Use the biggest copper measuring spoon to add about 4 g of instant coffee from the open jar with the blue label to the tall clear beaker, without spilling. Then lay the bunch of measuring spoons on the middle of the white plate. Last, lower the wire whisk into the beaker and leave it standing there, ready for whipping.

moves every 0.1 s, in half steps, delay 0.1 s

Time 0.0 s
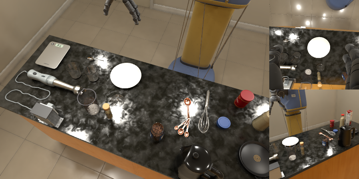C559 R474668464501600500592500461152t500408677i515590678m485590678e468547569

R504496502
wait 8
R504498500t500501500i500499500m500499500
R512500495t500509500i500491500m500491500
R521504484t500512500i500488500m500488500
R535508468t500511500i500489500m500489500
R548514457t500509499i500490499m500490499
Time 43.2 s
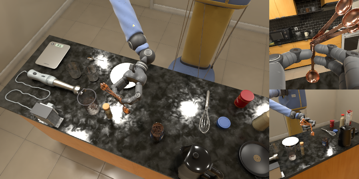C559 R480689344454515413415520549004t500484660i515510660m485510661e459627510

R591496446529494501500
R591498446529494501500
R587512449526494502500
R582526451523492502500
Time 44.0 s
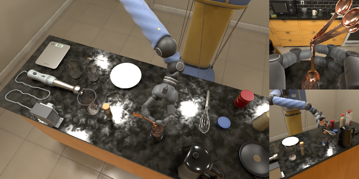C559 R511699324461541418410502544004t500484660i515510660m485510661e477635485

R512506497
R504498500502500501500
hold
hold
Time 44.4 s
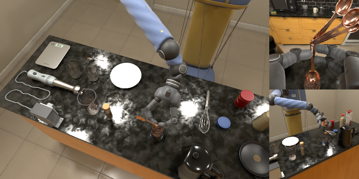C559 R513700323461542418410501544004t500484660i515510660m485510661e478635484

R504496502
hold
R503500504t500504498
R505508504497498501500
R505520507493496501500
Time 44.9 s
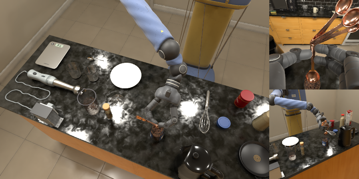C559 R513701323461542418410502544004t500484660i515510660m485510661e478635484

R505532509490496502500
R504540511488496501500
R506542510488496503500
R506542510489498504500
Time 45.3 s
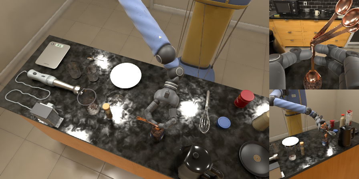C559 R513710325463535414409504541004t500484660i515510660m485510661e476637486

R505540507489498504500
R504536506489498504500
R503528504492500503500
R504524502
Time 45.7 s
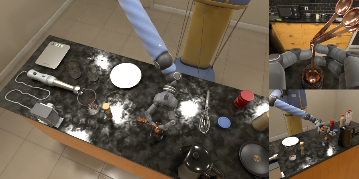C559 R513718326463528412408505540004t500484660i515510660m485510661e478638484

R504524500
R504518500505500498500
R504510502513500495500
R502500501521500493500
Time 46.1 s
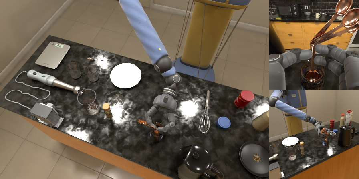C559 R514723326463532413409505540004t500484660i515510660m485510661e479641483

R503498499525500490500
R500494496525500490500
R499494493525500490500
R498492490525500490500
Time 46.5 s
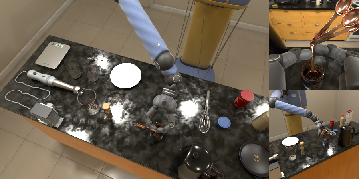C559 R513724325466550420409504541004t500484660i515510660m485510661e479643484

R497490488525500490500
R496484485522500491500
R495478487519500494500
R498474490
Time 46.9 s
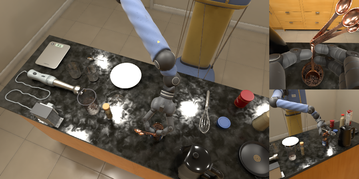C559 R512722322471564429409504541004t500484660i515510660m485510661e483641479

R501470494499500502500
R501468498494502504500
R502466501489502504500
R502466501488500505500
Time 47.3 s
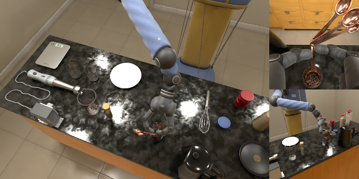C559 R511716321470562428409504542004t500484660i515510660m485510661e483639479

R504468502491500505500
R503468495500500500500
R501470489511500496500e518496482
R497476483520500492500e528492469
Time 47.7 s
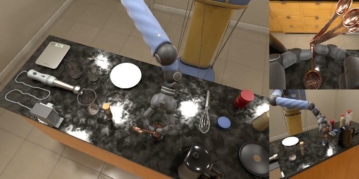C559 R511709319469561427409504542004t500484660i515510660m485510661e483636479

R496490480528500489500
R493496479532500489500
R494500479533500487500
R494504484533500487500
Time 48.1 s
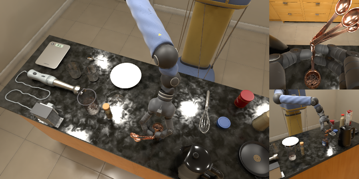C559 R509710315476579443409503542004t500484660i515510660m485510661e494632468

R497508488532500489500
R498504490527502491500
R501500494516502494500
R503498499510500498500
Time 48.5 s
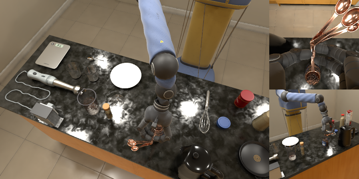C559 R508712313483589458410502542004t500484660i515510660m485510661e508629458

hold
R503496504
hold
R504498502
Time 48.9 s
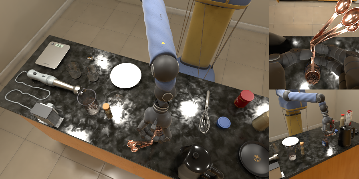C559 R508712313483591461409502542004t500484660i515511660m485510661e513628455

hold
hold
R500494504500502500500
R491492509
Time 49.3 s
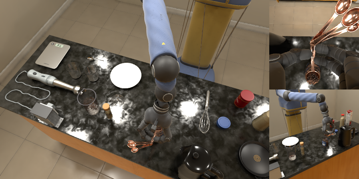C559 R508712312483591461410501543004t500484660i515511660m485510661e514628455

R480490513500504500500
R470490516500508500500
R458486522500510500500
R448482528500512500500t500504497i500498499m500496497
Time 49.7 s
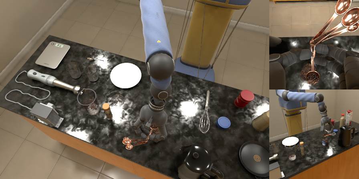C559 R502711315482591462412502547004t500484660i515510660m485510661e511627457

R442480532500514500500
R434478535500516500500
R434478535500514500500
R434480535500514500500
